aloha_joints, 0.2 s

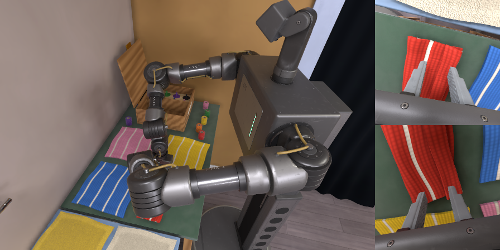R joints 81 8 -121 98 -59 -13 105, 432 -89 64, 0 0 -100, 96 -29 0, 36. L joints 82 7 -121 87 -58 -7 -115, 483 82 64, 1 0 -100, 96 -28 1, 36. Torso joints 839. Base. Camera 403 600 969, -9 -75 -65, -100 7 6
[1.427, 0.114, -2.103, 1.522, -1.014, -0.125, -2.015, 0.33, 1.418, 0.147, -2.111, 1.717, -1.031, -0.231, 1.839, 0.33, 0.839, 0.000, 0.000, 0.000]

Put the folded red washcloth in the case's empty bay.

[1.426, 0.153, -2.100, 1.657, -1.030, -0.194, -1.938, 0.31, 1.405, 0.127, -2.100, 1.808, -1.067, -0.286, 1.942, 0.31, 0.839, 0.000, 0.000, 0.000]
